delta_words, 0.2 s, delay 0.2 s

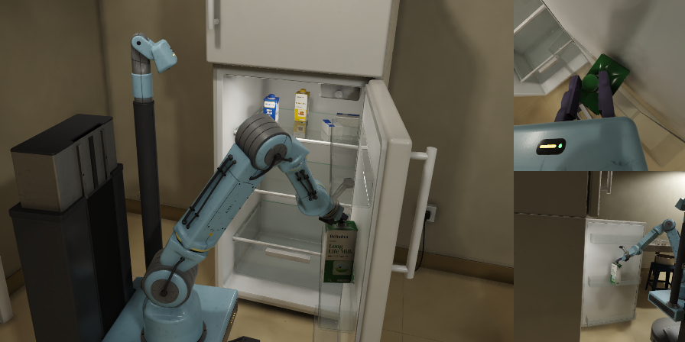R 277 679 1268, 59 58 56, 70 -1 -72, 26. Base. Camera 1401, 1 39 92, 100 -3 0

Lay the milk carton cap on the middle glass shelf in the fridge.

R left 63 down 26 away 72 ccw 6 close 26 B500500500
